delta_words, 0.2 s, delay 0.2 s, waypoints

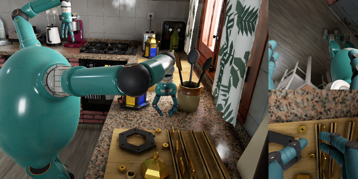R 151 467 838, 8 100 0, 100 -8 -3, 20, tips 0 -19 145, 12 18 147, -12 18 147. L -401 254 1375, 0 100 0, 58 0 -81, 126, tips 0 75 145, 12 -74 147, -12 -74 147. Base. Camera 580, 1 40 92, 100 -3 0

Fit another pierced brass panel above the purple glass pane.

R right 30 down 20 near 100 cw 6 close 1t500500500i500500500m500500500 L right 0 tipaway 0 B500500500
